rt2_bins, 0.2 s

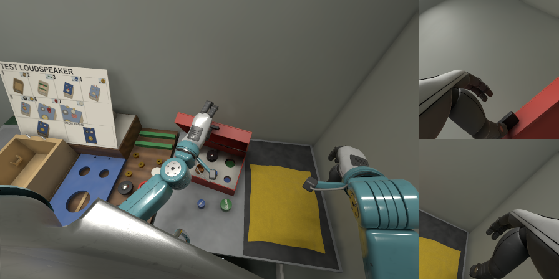R 440 -164 283, 25 -3 -97, 96 -10 25, 65, tips 15 7 124, 21 87 126, 4 87 125. L 495 193 274, 86 5 -51, -51 -2 -86, 59, tips 15 -10 124, 22 -84 126, 4 -84 126. Base. Head 24 53. Camera 105 30 719, 56 24 -79, 40 -92 0

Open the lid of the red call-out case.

0 128 128 128 128 128 128 82 128 128 128 128 128 128 128 128 128 152 129 136 129 122 128 101 128 128 128 128 128 128 128 128 128 128 128 128 128 128
